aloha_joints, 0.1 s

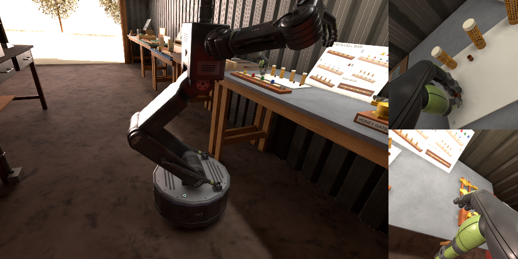R joints 118 67 -75 118 -90 97 -129, 408 -275 1095, 0 0 -100, 100 0 0, 96, tips 15 -12 123, 21 106 124, 4 106 125, -13 107 122, -28 104 102. L joints 90 62 -96 98 -125 60 -120, 569 344 850, 5 1 -100, -97 -22 -5, 6, tips 15 -35 125, 24 -55 126, 6 -57 126, -10 -40 66, -22 -39 59. Torso joints 312. Base. Camera -242 -1052 1132, 20 87 -45, 98 -20 5
[1.572, 1.084, -1.668, 1.718, -2.177, 1.055, -2.098, 0.06, 0.015, -0.035, 0.125, 0.024, -0.055, 0.126, 0.006, -0.057, 0.126, -0.010, -0.040, 0.066, -0.022, -0.039, 0.059, 2.058, 1.161, -1.317, 2.054, -1.576, 1.695, -2.255, 1.00, 0.015, -0.012, 0.123, 0.021, 0.106, 0.124, 0.004, 0.106, 0.125, -0.013, 0.107, 0.122, -0.028, 0.104, 0.102, 0.312, 0.000, 0.000, 0.000]

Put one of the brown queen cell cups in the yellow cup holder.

[1.573, 1.084, -1.668, 1.718, -2.176, 1.056, -2.099, 0.03, 0.015, -0.037, 0.123, 0.024, -0.054, 0.125, 0.006, -0.057, 0.125, -0.010, -0.040, 0.065, -0.021, -0.039, 0.059, 2.058, 1.161, -1.317, 2.054, -1.576, 1.695, -2.255, 1.00, 0.015, -0.012, 0.123, 0.021, 0.106, 0.124, 0.004, 0.106, 0.125, -0.013, 0.107, 0.122, -0.028, 0.104, 0.102, 0.312, 0.000, 0.000, 0.000]
